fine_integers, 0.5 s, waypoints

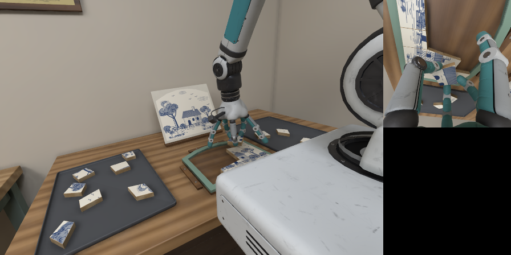R 465 -64 74, 3 -15 -99, 77 -63 11, 43, tips 0 -29 146, 89 -29 145, 18 24 146, -18 24 146, -96 -31 142. Base. Camera -8 317 341, 86 -38 -34, -43 -90 -9
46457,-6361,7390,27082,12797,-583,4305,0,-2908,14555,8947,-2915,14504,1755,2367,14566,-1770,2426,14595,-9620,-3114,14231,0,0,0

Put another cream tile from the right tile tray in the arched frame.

44216,-2437,6927,28576,7429,-246,2822,0,-2460,14387,8908,-2912,14521,1580,2149,14445,-1496,2018,14408,-9592,-3102,14249,-11,-15,1
